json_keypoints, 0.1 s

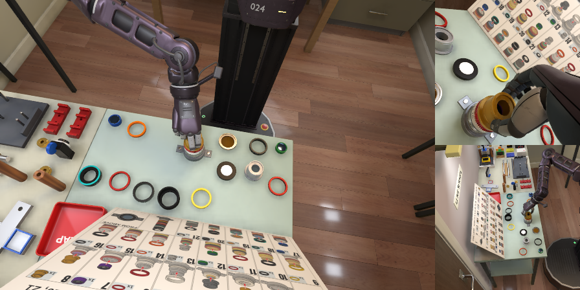R 427 -134 91, 0 0 -100, 96 27 0, 36, tips 12 14 104, 19 63 105, 6 63 105, -9 36 47, -18 35 43. Base. Camera 712 -69 621, -46 0 -89, -16 98 8
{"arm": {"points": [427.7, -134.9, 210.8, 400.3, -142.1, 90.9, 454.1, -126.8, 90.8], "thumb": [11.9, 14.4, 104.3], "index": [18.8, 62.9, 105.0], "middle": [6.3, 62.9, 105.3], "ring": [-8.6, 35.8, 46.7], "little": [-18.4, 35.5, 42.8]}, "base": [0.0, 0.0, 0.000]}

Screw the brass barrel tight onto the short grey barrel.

{"arm": {"points": [428.2, -134.1, 209.9, 407.4, -129.1, 90.1, 447.3, -137.7, 89.8], "thumb": [14.4, 33.2, 100.3], "index": [17.6, 52.6, 103.0], "middle": [6.0, 53.9, 103.1], "ring": [-8.8, 35.5, 46.9], "little": [-17.9, 35.1, 42.8]}, "base": [-0.1, 0.0, 0.000]}
